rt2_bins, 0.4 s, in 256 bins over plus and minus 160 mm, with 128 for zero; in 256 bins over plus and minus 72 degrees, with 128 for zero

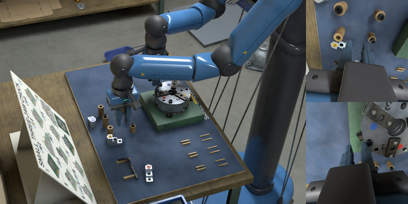R 394 -52 113, -1 0 -100, -18 98 0, 19. L 553 80 85, 0 0 -100, -100 0 0, 22. Base. Camera 933 1249 1250, -29 -69 -66, -93 35 4

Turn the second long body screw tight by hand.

0 110 122 128 128 128 128 200 128 128 128 128 128 128 195 128 128 128
